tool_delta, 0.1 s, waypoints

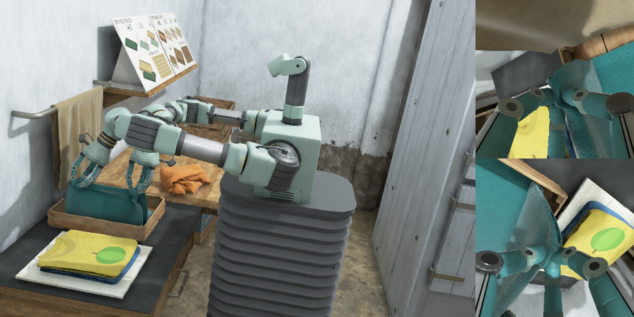R -253 622 1276, -19 94 -27, -9 -29 -95, 3, tips 0 -19 145, 5 0 147, -5 0 147. L -443 624 1301, -49 84 -24, -1 26 96, 6, tips 0 18 144, 7 -2 147, -8 -1 146. Base. Camera 1593, 4 35 94, 99 -11 0

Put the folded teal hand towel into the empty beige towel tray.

R501494499499500500527t500523488i467485470m533484469 L501507499500501500520t500478487i467517470m534516471 B500500500
